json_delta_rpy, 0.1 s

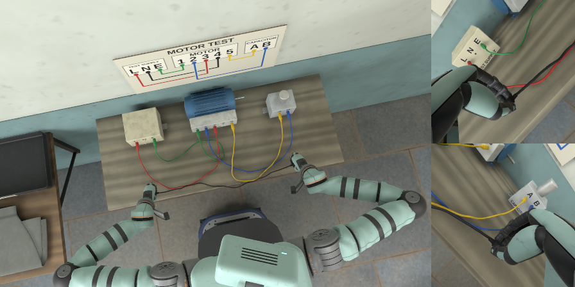R 348 -278 70, 0 -1 -100, 99 11 0, 7, tips 13 31 103, 17 49 104, 4 51 104. L 347 291 55, 0 0 -100, -99 11 0, 6, tips 13 -31 104, 17 -50 105, 4 -50 105. Base. Camera 196 33 1485, 21 -1 -98, -20 -98 -3

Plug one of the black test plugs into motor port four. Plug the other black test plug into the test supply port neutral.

{"right": {"position": {"x": 5.0, "y": 10.4, "z": 5.8}, "rotation": {"roll": -0.1, "pitch": 0.3, "yaw": 4.2}, "grip": 0.00}, "left": {"position": {"x": 3.0, "y": -0.9, "z": 6.2}, "rotation": {"roll": 0.2, "pitch": -0.1, "yaw": -4.0}, "grip": 0.00}}
